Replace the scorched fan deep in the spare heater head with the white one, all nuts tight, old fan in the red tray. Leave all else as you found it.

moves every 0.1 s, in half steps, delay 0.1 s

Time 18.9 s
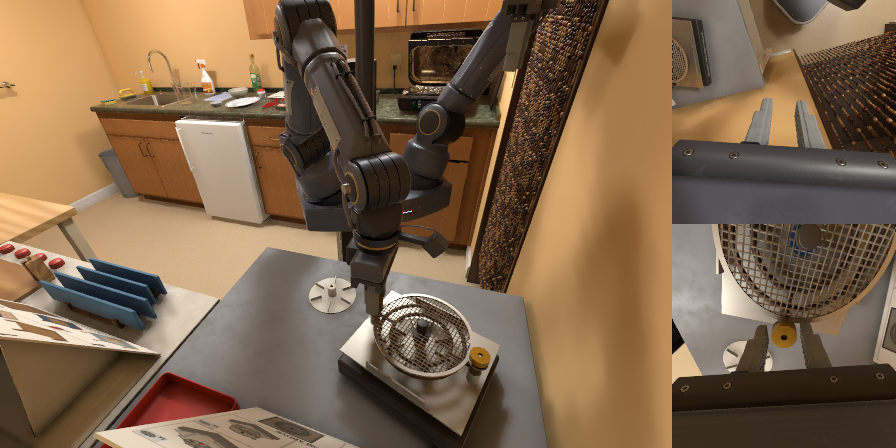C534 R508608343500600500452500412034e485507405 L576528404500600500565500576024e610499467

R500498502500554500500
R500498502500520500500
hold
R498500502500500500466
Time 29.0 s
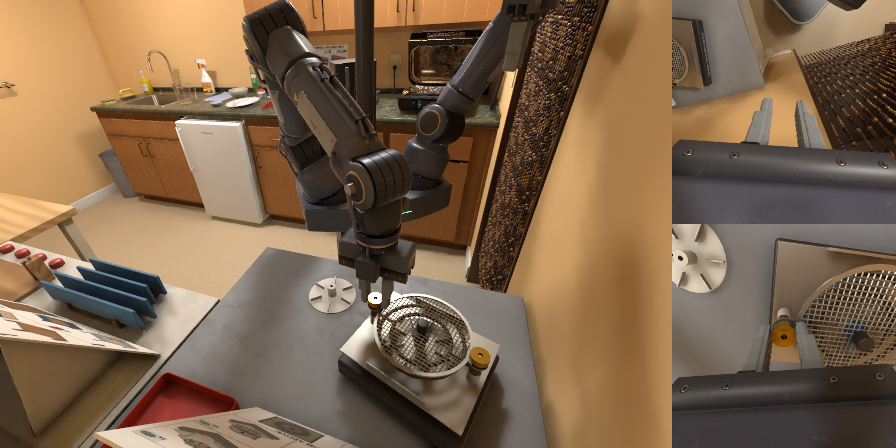C534 R508608343500600500592500461026e472510401 L576528404500600500565500576024e610499467

R502500502500384500500
R502500502500386500500
R502500502500384500500
R502500502500386500500
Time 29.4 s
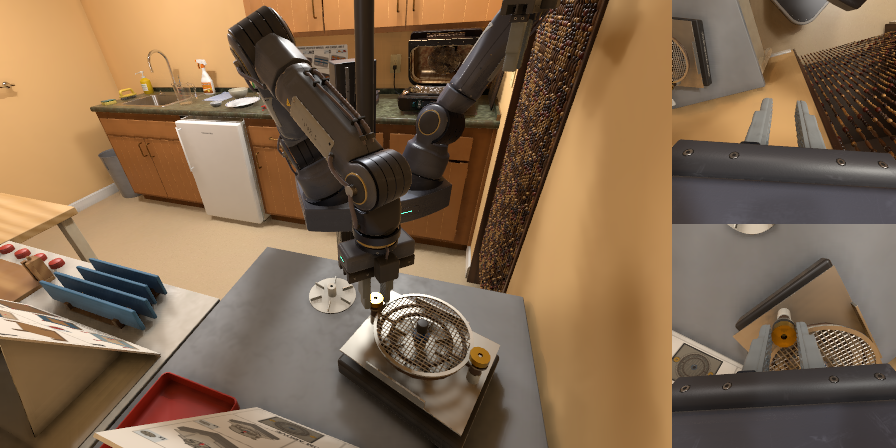C534 R508608343500600500591500542026e467512399 L576528404500600500565500576024e610499467

R502500502500384500500
R502500502500386500500
R502500502500384500500e472520485
R502500502500386500500
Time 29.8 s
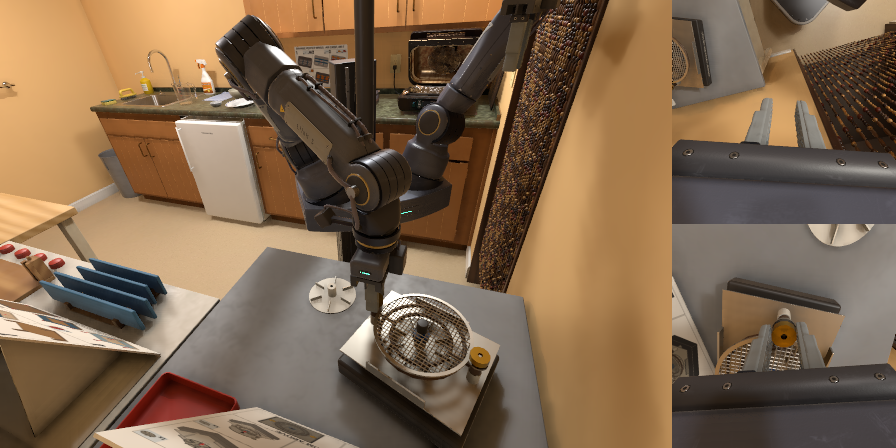C534 R508608343500600500530500595026e462515397 L576528404500600500565500576024e610499467

R502500502500384498500
R502500502500386498500
R502500502500386500500
R502500504500392500500
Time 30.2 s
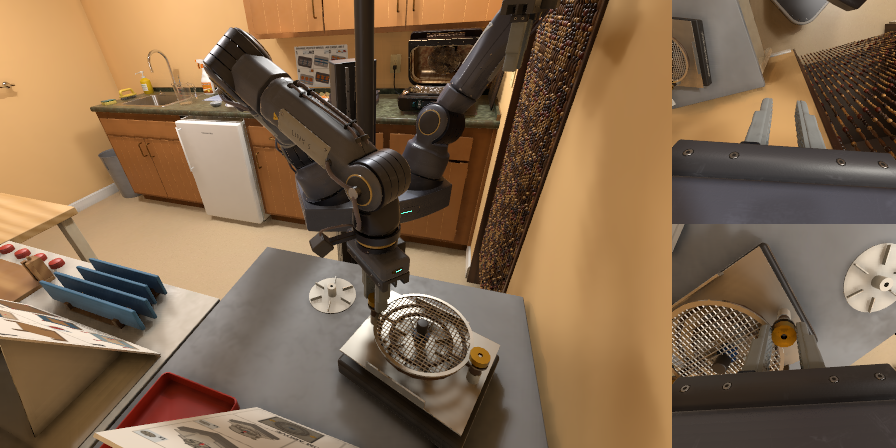C534 R508608343500600500449500586026e457519394 L576528404500600500565500576024e610499467

R502500504500398500500
R502500504500426500500
R502500504500462500500
hold
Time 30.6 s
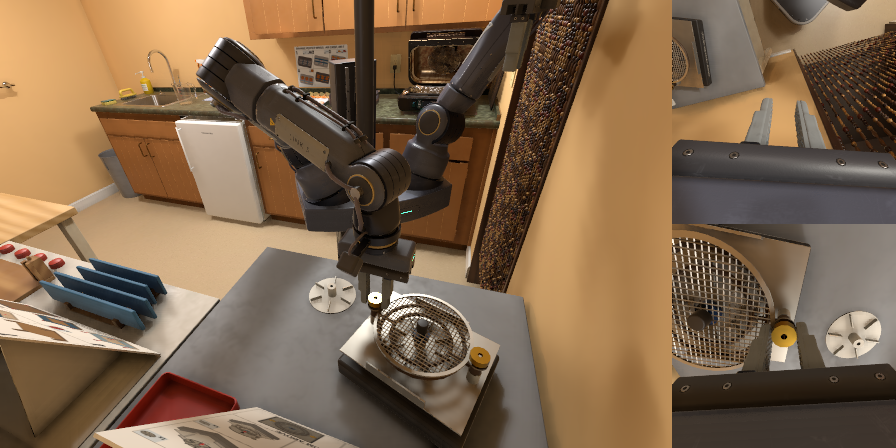C534 R508608343500600500408500540026e454521393 L576528404500600500565500576024e610499467

hold
R502500504500502500510
R502500504500502500508
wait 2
R500500502500508500500
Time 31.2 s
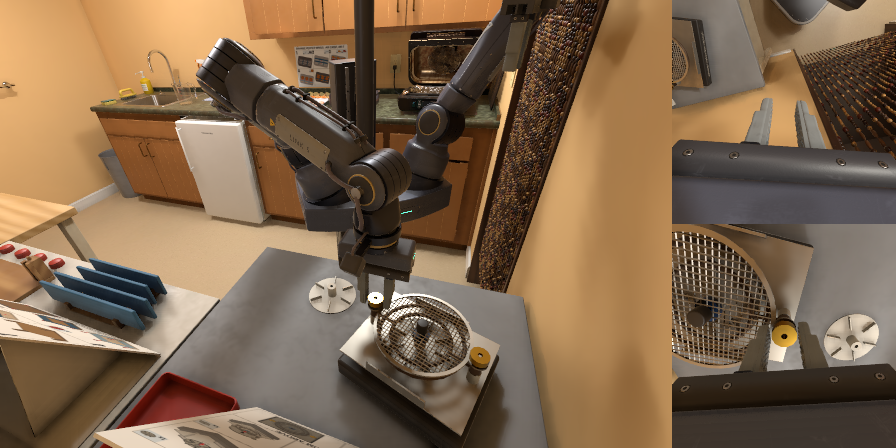C534 R508608343500600500408500539036e453522392 L576528404500600500565500576024e610499467

R498498502500536498500
R498498502500570498500
R498498502500596500500e515490504
R500498502500608500500
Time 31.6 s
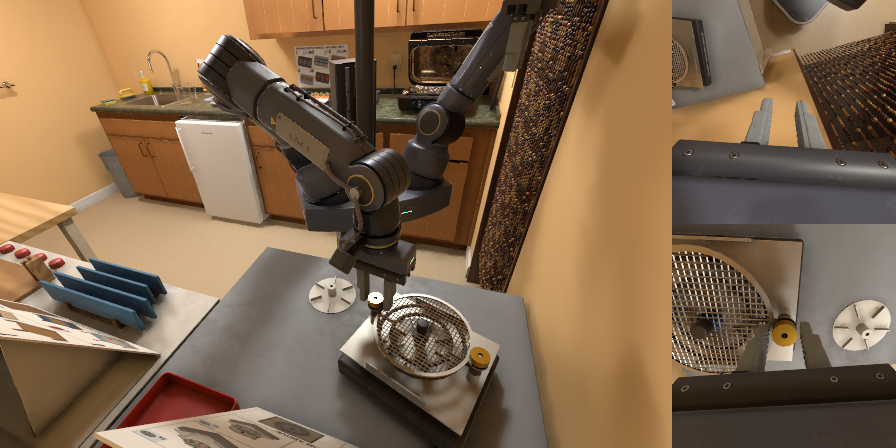C534 R508608343500600500421501561034e454520393 L576528404500600500565500576024e610499467

R500498502500614500500
R500498502500616500500
R500498502500616500500
R498498500500614500500
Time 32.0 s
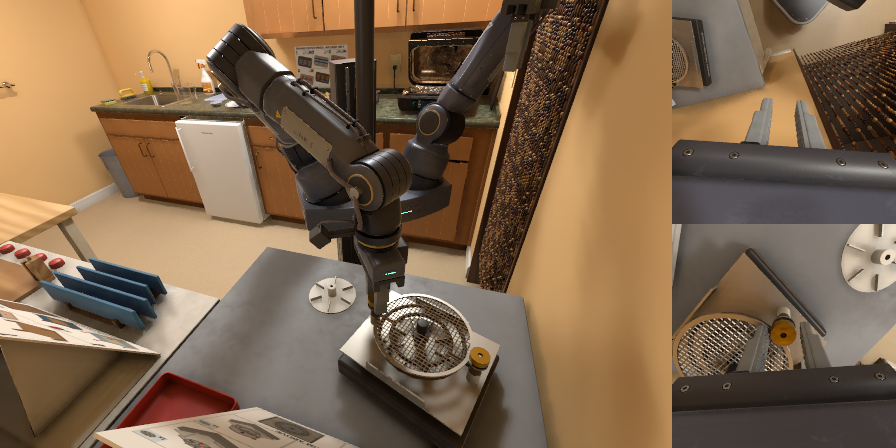C534 R508608343500600500490500600034e459517395 L576528404500600500565500576024e610499467

R498498502500614498500
R500498502500616498500
R500498502500614500500
R500498502500614500500
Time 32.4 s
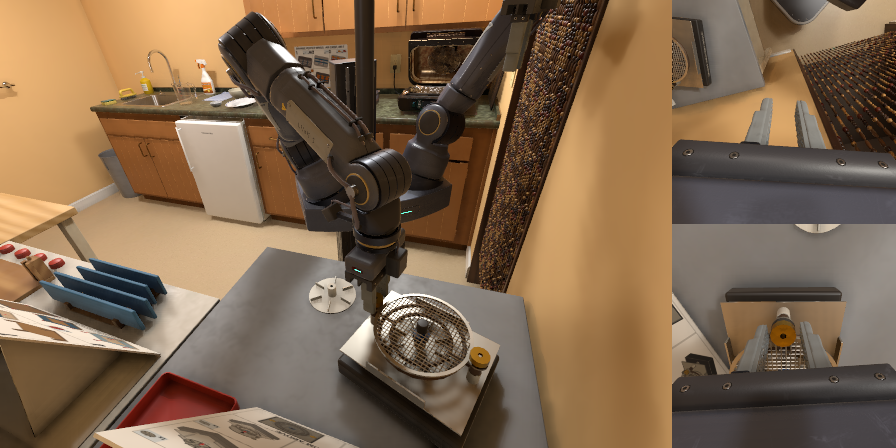C534 R508608343500600500567500575034e464513398 L576528404500600500565500576024e610499467

R498498502500614500500e521492506
R498498502500616500500
R500500502500614498500
R500500502500616498500
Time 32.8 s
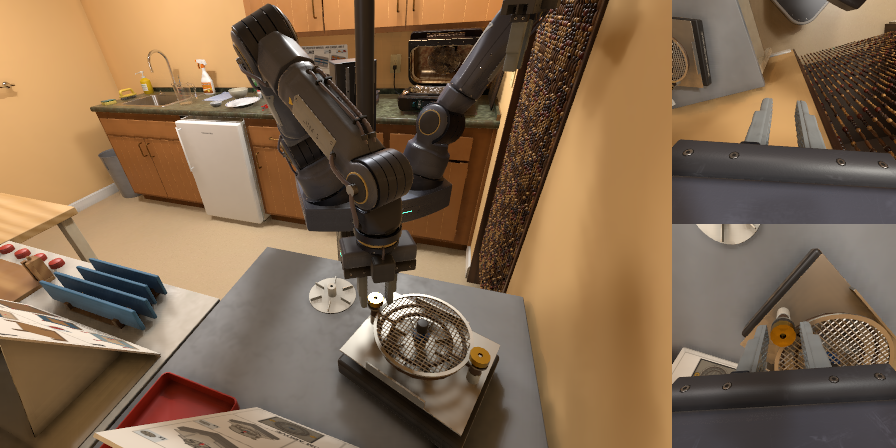C534 R508608343500600500600500502034e469511399 L576528404500600500565500576024e610499467

R498498502500614500500
R500498502500616500500
R500498502500616500500
R498498502500614500500
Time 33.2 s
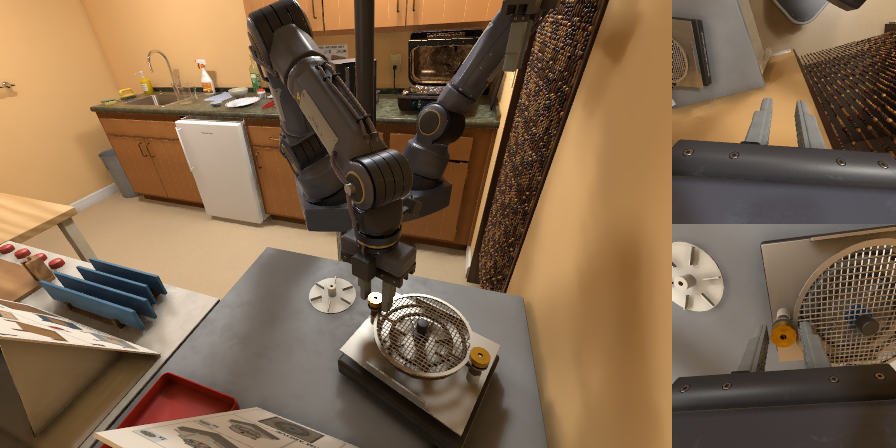C534 R508608343500600500568500426034e475509402 L576528404500600500565500576024e610499467

R498498502500616500500
R498500502500614500500
R500500502500616500500
R500500502500614500500e527498509
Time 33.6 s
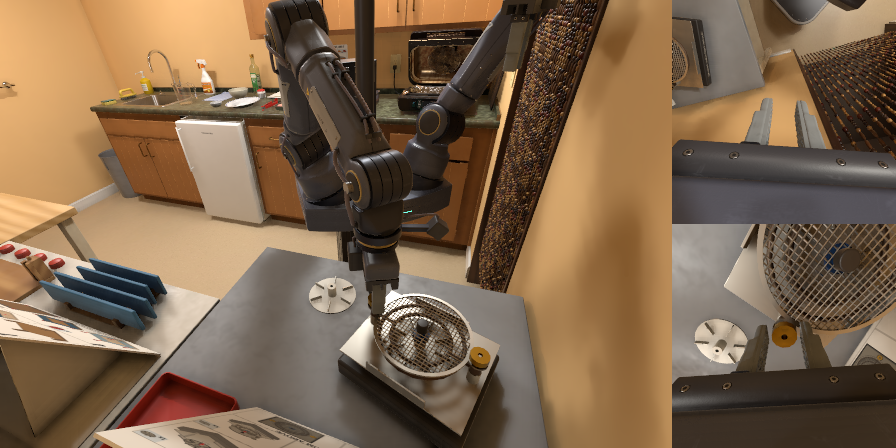C534 R508608343500600500492500400034e482508404 L576528404500600500565500576024e610499467

R498498502498604500500
R496498502498590500500
R500498502500552500500
R500500502500520500500
